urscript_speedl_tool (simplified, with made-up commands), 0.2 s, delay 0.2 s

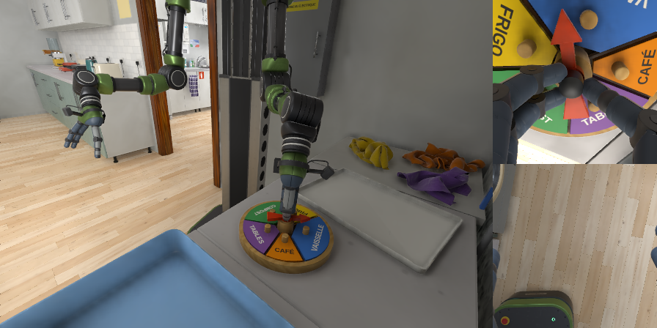R -561 322 743, -23 89 -39, -90 -5 44, 126, tips 0 -75 146, 12 74 147, -12 74 147. L 108 339 441, 0 100 0, -25 0 -97, 11, tips 0 14 145, 12 -15 147, -12 -14 147. Base. Camera 417, 1 44 90, 100 -3 0

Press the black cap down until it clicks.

right: speedl(in_tool([0.000, 0.000, 0.000, 0.00, 0.00, 0.00]), a=5)
right: rq_move(0)
right: set_thumb([0.000, 0.000, 0.000])
right: set_index([0.000, 0.000, 0.000])
right: set_middle([0.000, 0.000, 0.000])
left: speedl(in_tool([0.000, 0.000, 0.000, 0.00, 0.00, 0.00]), a=5)
left: rq_move(220)
left: set_thumb([0.000, 0.019, 0.005])
left: set_index([0.000, -0.023, 0.001])
left: set_middle([0.000, -0.015, 0.000])
set_base([0.000, 0.000, 0.00])
